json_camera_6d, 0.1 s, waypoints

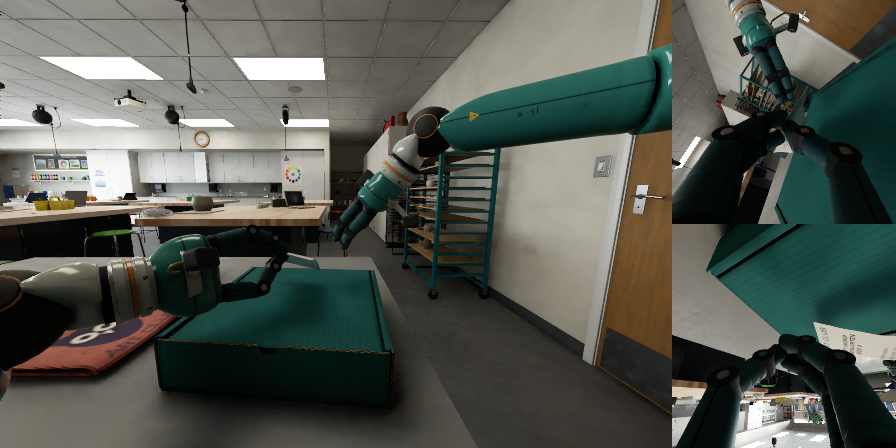R 15 29 441, -55 72 42, -50 12 -86, 0, tips 0 -6 145, 12 3 146, -12 3 146. L -87 45 334, 69 -11 72, 30 94 -15, 0, tips 0 5 144, 12 -4 146, -12 -5 145. Base. Head -3 8. Camera 241, 0 -99 -14
{"right": {"position": [0.015, 0.029, 0.441], "rotation": [0.670, 0.682, -0.294, -0.496, 0.117, -0.860], "gripper": 0.000, "thumb": [0.000, -0.006, 0.145], "index": [0.012, 0.003, 0.146], "middle": [-0.012, 0.003, 0.146]}, "left": {"position": [-0.087, 0.045, 0.334], "rotation": [0.658, -0.318, -0.682, 0.302, 0.942, -0.147], "gripper": 0.000, "thumb": [0.000, 0.005, 0.144], "index": [0.012, -0.004, 0.146], "middle": [-0.012, -0.005, 0.145]}, "base": [0.000, 0.000, 0.000], "head": [-0.052, 0.140]}

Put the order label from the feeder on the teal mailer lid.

{"right": {"position": [0.016, 0.030, 0.441], "rotation": [0.670, 0.682, -0.294, -0.496, 0.116, -0.860], "gripper": 0.000, "thumb": [0.000, -0.005, 0.145], "index": [0.012, 0.002, 0.145], "middle": [-0.012, 0.002, 0.145]}, "left": {"position": [-0.085, 0.046, 0.338], "rotation": [0.656, -0.399, -0.641, 0.358, 0.912, -0.202], "gripper": 0.000, "thumb": [0.000, -0.004, 0.139], "index": [0.012, 0.003, 0.143], "middle": [-0.012, 0.002, 0.142]}, "base": [0.000, 0.000, 0.000], "head": [-0.050, 0.151]}
